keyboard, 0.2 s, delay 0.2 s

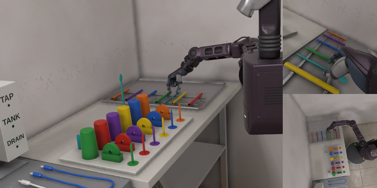R 107 513 1696, -16 94 -30, -88 0 47, 13, tips 13 21 104, 13 58 105, 6 36 62, -8 34 55, -18 33 50. Base. Camera 555, -3 29 96, 100 9 0

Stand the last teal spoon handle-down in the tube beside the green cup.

> f9 s1 x7 thumb 0 5 0 index 0 -5 0
